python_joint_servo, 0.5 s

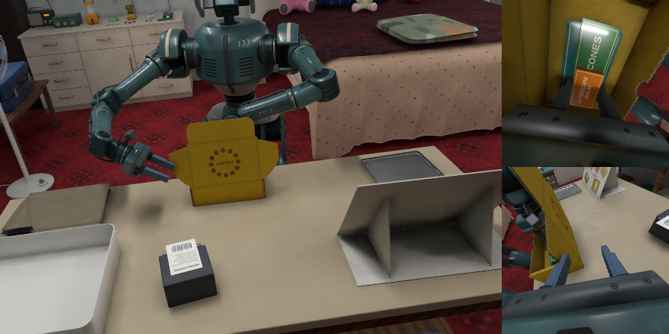R joints 64 40 -65 68 129 -71 -80, 553 -131 952, -3 88 -47, 100 3 0, 58. L joints 85 23 -104 101 81 -76 4, 411 48 845, 1 0 -100, -97 -23 -1, 44. Torso joints 387. Base. Camera 1601 302 1593, -85 -15 -51, -12 99 -8
right.servo_j([1.112, 0.703, -1.129, 1.187, 2.252, -1.233, -1.393])
right.gripper.move(0.058)
left.servo_j([1.475, 0.396, -1.809, 1.771, 1.419, -1.319, 0.063])
left.gripper.move(0.044)
torso.move(0.387)
base.move(0.000, 0.000, 0.000)

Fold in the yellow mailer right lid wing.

right.servo_j([1.120, 0.700, -1.172, 1.270, 2.273, -1.239, -1.396])
left.servo_j([1.472, 0.397, -1.812, 1.770, 1.416, -1.316, 0.062])
left.gripper.move(0.042)
